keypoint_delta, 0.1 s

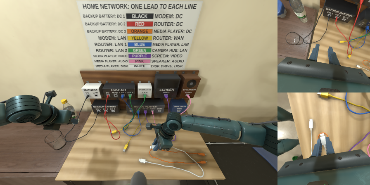R 87 528 265, -29 96 -2, -8 0 100, 15. L -318 371 299, 0 87 49, 100 0 1, 30. Base. Head 0 34. Camera 589, 0 56 83, 100 0 0

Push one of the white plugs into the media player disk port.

R505496508501502526510502496 L500500500 B500500500
